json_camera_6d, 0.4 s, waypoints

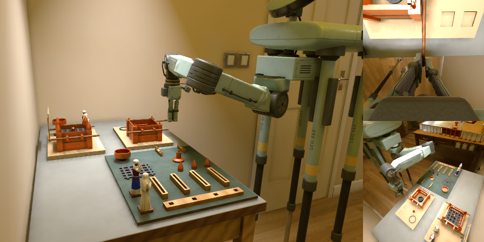R -43 -15 1267, -3 97 26, -38 -25 89, 6. Base. Camera 383, 3 -97 -25
{"arm": {"position": [-0.043, -0.015, 1.267], "rotation": [-0.923, 0.075, -0.378, -0.384, -0.247, 0.890], "gripper": 0.006}, "base": [0.000, 0.000, 0.000]}

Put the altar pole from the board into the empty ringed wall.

{"arm": {"position": [-0.061, -0.014, 1.260], "rotation": [-0.922, 0.064, -0.381, -0.385, -0.251, 0.888], "gripper": 0.000}, "base": [0.000, 0.000, 0.000]}
